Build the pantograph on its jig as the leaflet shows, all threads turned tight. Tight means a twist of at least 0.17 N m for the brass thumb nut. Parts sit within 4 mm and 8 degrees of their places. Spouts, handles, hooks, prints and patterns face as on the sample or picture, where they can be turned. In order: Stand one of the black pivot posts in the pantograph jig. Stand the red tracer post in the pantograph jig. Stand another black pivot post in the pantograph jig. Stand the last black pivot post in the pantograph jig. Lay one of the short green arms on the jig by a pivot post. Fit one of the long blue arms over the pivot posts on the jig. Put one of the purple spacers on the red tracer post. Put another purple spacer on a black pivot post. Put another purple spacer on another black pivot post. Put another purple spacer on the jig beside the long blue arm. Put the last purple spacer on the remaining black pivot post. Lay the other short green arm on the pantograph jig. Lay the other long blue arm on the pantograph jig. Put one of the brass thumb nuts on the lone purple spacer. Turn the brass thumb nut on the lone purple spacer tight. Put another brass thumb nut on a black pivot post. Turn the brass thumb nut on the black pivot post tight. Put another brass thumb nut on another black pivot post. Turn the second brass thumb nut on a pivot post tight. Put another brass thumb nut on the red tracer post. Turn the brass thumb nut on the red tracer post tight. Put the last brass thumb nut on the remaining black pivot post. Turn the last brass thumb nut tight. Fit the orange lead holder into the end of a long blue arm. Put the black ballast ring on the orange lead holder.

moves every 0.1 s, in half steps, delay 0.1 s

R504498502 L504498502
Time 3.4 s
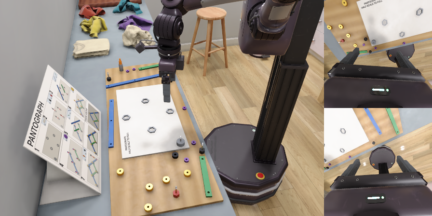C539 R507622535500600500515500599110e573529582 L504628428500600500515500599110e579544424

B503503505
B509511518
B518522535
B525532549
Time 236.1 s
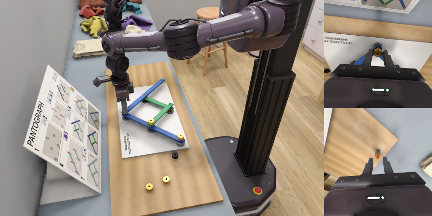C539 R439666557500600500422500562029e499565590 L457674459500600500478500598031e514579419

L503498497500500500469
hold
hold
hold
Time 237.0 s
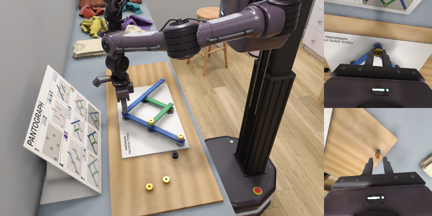C539 R439666557500600500422500562029e499566590 L457674458501600500478500598022e514579419

L503498500500602500500e496478516
L503500500500606500500
L503500500500606500500e496472516
Re496502493 L503498500501606501500
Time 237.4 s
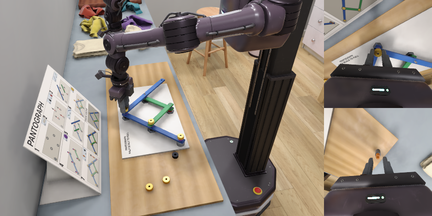C539 R439666557500600500422500562029e499566590 L457674458501600500555500584022e513572421

L503498500501606501500
L503500500500608500500
L503498500500608500500e496488513
L503498500501606501500
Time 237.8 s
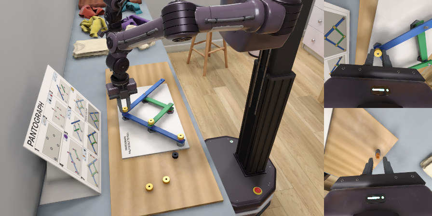C539 R439666557500600500422500562029e499565589 L457674458500600500596500527022e513567423

L503500500501606501500e499502501
L503498500501606501500e500514500
L503498500501606499500e499512504
L503498500501608499500e497502506
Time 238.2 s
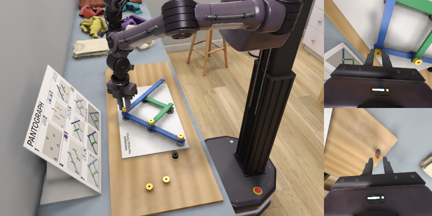C539 R439666557500600500422500562029e499565589 L457674458500600499586500448022e513566423

L503498500501608501500e499498507
L504498501501606501500e500508503
L504498501503606500500e500512503
L503498500501606499500e499510504
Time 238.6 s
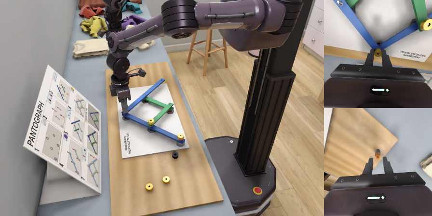C539 R439667557500600500422500562029e499566590 L457674458500600499511499401022e513566423

L503498500501606499500e497502508
L503498500501608499500e497502506
L503498500501608499500e497502508
L503498500501606499500e498508510
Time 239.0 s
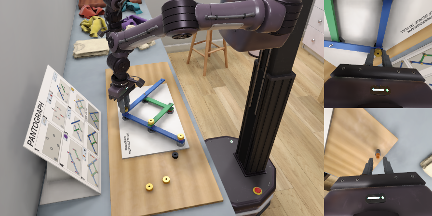C539 R439666557500600500422500562029e499564589 L457674458499600500435499424022e513566423

L503500500500606497500e497510508
L503500500500606497500e497506511
L503500500500572497500
L503500500500530497500
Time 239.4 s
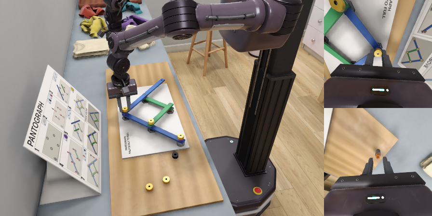C539 R439666557500600500422500562029e499565589 L457674458499600500401499484022e513566423

hold
hold
L503500500499532499500e497510508
L503500500499558499500
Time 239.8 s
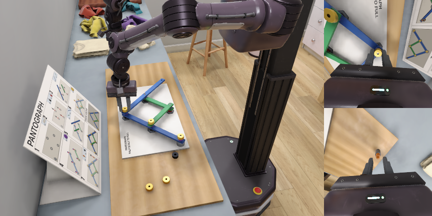C539 R439666557500600500422500562029e499565589 L457674458499600500400499499022e513566423

L503500500499544499500e496504513
L503500500499518499500
hold
hold
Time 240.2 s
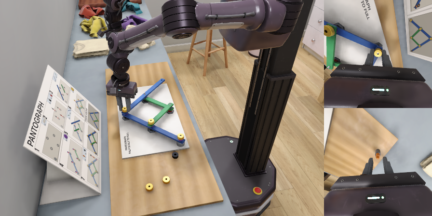C539 R439666557500600500422500562029e499564589 L457674458499600500403499523022e513566423

L503498500500500500500
hold
hold
hold
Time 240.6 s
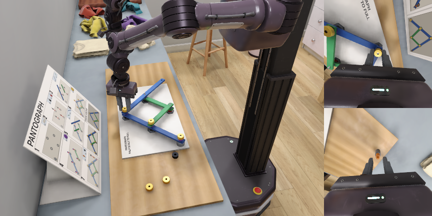C539 R439666557500600500422500562029e499565589 L457674458499600500403499523022e513566423

L503498500500500500515
hold
hold
hold
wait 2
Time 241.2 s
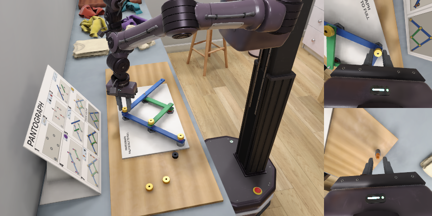C539 R439666557500600500422500562029e499565589 L457674459499600500403499524033e513566423

L501500496500496500500
L503500497500468500500
L504498499500430500500
L504498499501408499500
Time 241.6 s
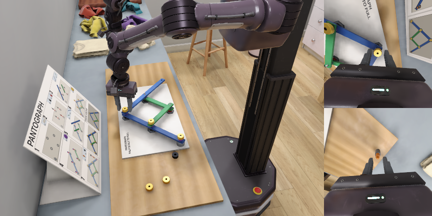C539 R439666557500600500422500562029e499565589 L457674459499600500401499513037e513567423

L503498497500402500500
L504500499499402499500
L504500499500402500500
L503498497500402500500
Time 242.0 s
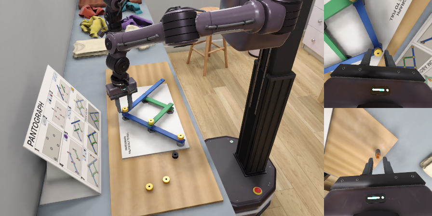C539 R439666557500600500422500562029e499565589 L457674459500600500417500444037e513572421

L503498497500404500500
L506484497500436500500
L507464490500474500500e503480492
L519458471500484500500e509464472
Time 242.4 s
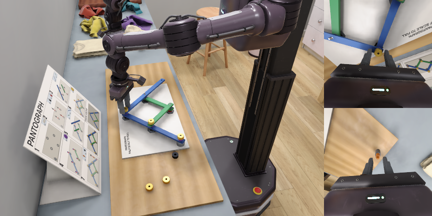C539 R439666557500600500422500562029e499565589 L457673458500600500468500405037e514576418

L530464448500476500500e518464449
L538476433500470500500e526470438
L540488427500466500500e532482435
L540494427500464500500
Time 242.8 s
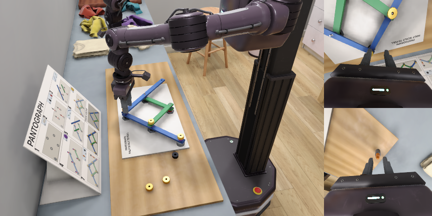C539 R439666557500600500422500562029e499565589 L463665448500600500485500401037e519569407

L543500430500464500500
L542500431500464500500
L542500428500464500500
L540500427500466500500
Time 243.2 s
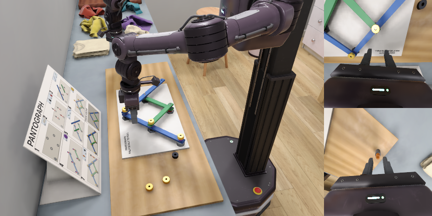C539 R439666557500600500422500562029e499564589 L471665433500600500513500401037e528568393

L542498428500466500500
L540498430499464499500
L540500430500464497500
L540500430500464500500
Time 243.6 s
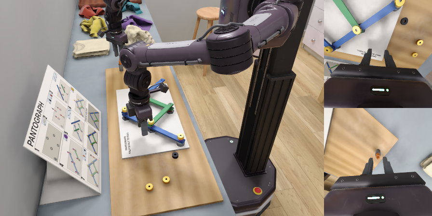C539 R439666557500600500422500562029e499564589 L480665417500600500540500408037e540569382

L539498428500464500500e550496468
L540498430500464500500
L540498430500464500500
L540502430500466500500
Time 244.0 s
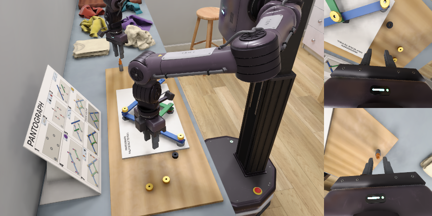C539 R439666557500600500422500562029e499565589 L488665401500600500564500423037e552569374

L539508431500466500500
L536522437500466500500
L532538444500470500500
L522542462499482499500
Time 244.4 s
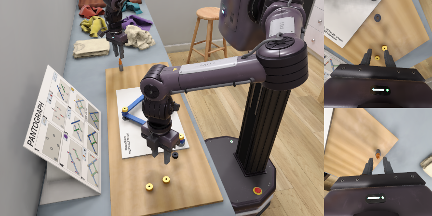C539 R439666557500600500422500562029e499565589 L497667386500600501582501443037e564571369

L512540483
L506524497499500501500
hold
L501498501
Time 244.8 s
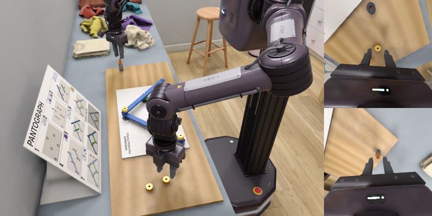C539 R439666557500600500422500562029e499565589 L500676380500600500586500449037e565573369

hold
L501500501
L501508501
L501518501
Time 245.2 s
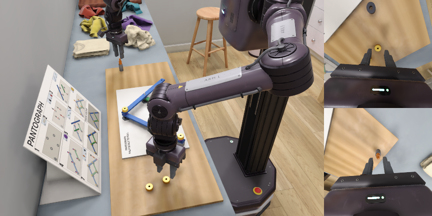C539 R439666557500600500422500562029e499565589 L500676380500600500586500449037e565573369

L503528500
L501536499
L501534501
L501524501500500500500
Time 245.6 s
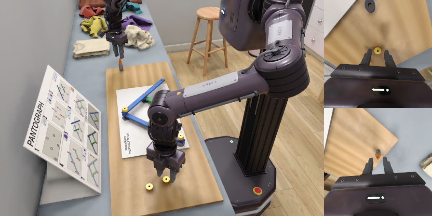C539 R439666557500600500422500562029e499565589 L500682380500600500586500449037e563576369

hold
L503502500
L503498500500500500463
hold
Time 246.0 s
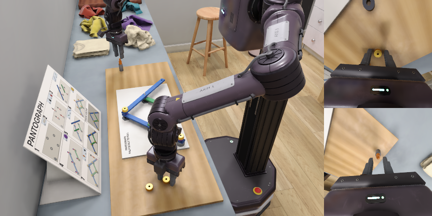C539 R439666557500600500422500562029e499565589 L500686380500600500586500449037e562577370

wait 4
L501498501
hold
hold
L501478501
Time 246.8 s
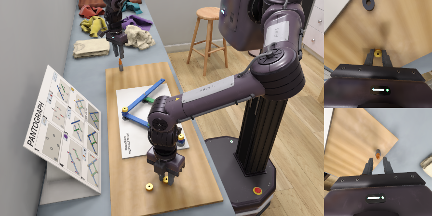C539 R439666557500600500422500562029e499565589 L500686380500600500586500449023e562577370

L501454504
L503432517500496500500
L504420533500492500500
L505430551500480500500
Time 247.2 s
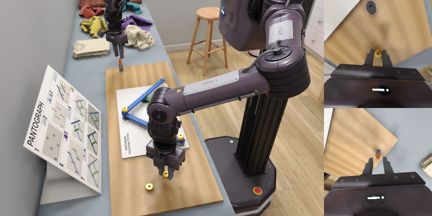C539 R439666557500600500422500562029e499565589 L500677381500600500587500450023e565574369

L506450567500470500500
L505472576500466500500
L503488581500464500500e465496509
L506498584501464499500
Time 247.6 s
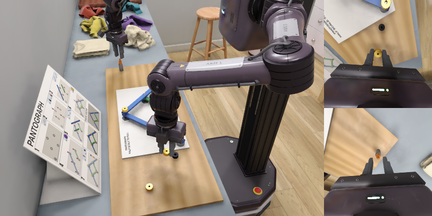C539 R439666557500600500422500562029e499565589 L500665395499600500595501468023e565572369

L505498585501464499500
L508500585500464500500
L506498584500464500500
L506498584500464500500e442492526
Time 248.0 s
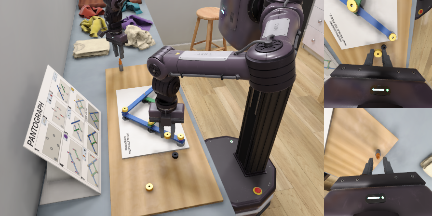C539 R439666557500600500422500562029e499564589 L501665416500600500600500499023e554573373

L503498583500464500500e440486530
L505498582500462500500e439486535
Re496500493 L506498584501462499500e439488540
L506500584500464500500e440494545
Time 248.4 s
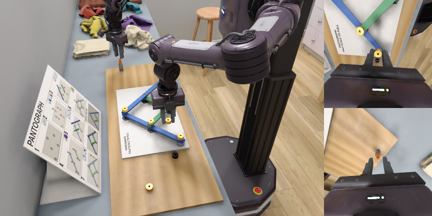C539 R439666557500600500422500562029e499564589 L502665434500600500596500527023e541570380

L506498584501464501500e440488553
L506498581501464501500e443494556
L506500581500464500500e447506555
L508506582501464499500e447500563
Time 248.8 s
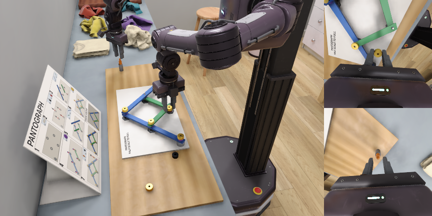C539 R439666557500600500422500562029e499564589 L503665450500600500587500549023e532569389

L506512575500466500500e451498565
L504520552501476501500
L504526527501488501500
L503516509
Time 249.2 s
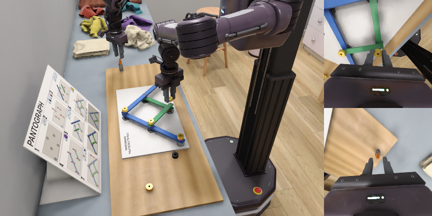C539 R439666558500600500422500562029e499564589 L503668466500600500573500568023e522570401

hold
hold
hold
hold
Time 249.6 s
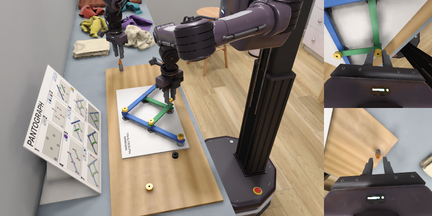C539 R439666557500600500422500562029e499564589 L503670468500600500572500569023e521572403

hold
L500500497
hold
hold
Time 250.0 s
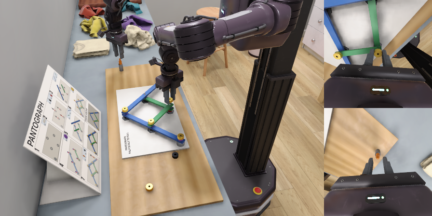C539 R439666557500600500422500562029e499564589 L503670468500600500572500569023e521572403

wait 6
L503500497
L501504499
L501506499
L501508499
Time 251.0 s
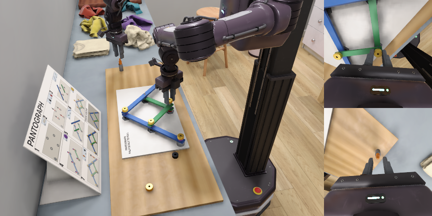C539 R439666557500600500422500562029e499564589 L503671468500600500572500569023e521572403

L501510499
L501498499
hold
L501500499
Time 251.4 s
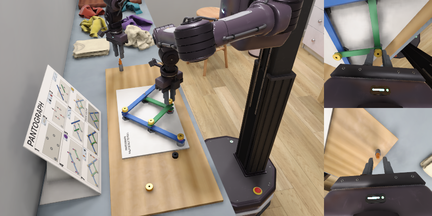C539 R439666557500600500422500562029e499564589 L503672468500600500572500569023e521573403

hold
hold
hold
hold
L503500497499500493500
